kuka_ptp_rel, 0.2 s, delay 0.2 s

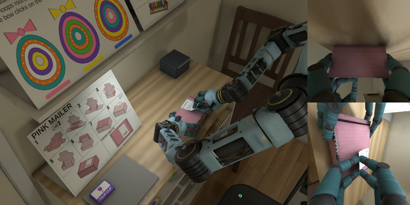R joints 44 25 -95 105 0 -77 91, 434 -21 90, 66 5 -75, 74 7 67, 0, tips 18 -5 131, 19 7 131, -19 7 130, -19 -5 130. L joints 41 37 -82 70 -47 38 -11, 447 62 40, 5 -82 -57, 100 7 -1, 108, tips 19 62 131, 19 -62 131, -19 -62 131, -19 60 132. Torso joints 853. Base. Camera 46 809 1066, 41 -54 -73, -80 -60 -1

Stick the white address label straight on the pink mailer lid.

R: PTP_REL {A1 1.60, A2 -1.49, A3 3.79, A4 -4.20, A5 11.88, A6 -0.53, A7 -6.77}
L: GRIP(93.0)
